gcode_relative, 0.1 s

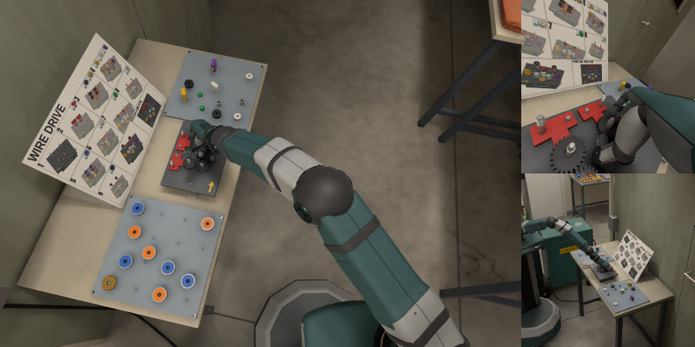R 623 483 920, -7 31 -95, 96 27 2, 27, tips 16 18 107, 16 76 107, 6 44 73. Base. Camera 138 330 1827, 39 -5 -92, -2 -100 5

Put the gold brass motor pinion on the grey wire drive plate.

G91 G1 X-1.4 Y0.6 Z4.9 A-0.2 B-0.2 C0.3 S27.6
M100 (thumb) 0.0 -1.0 0.0
M100 (index) -0.5 1.0 0.0
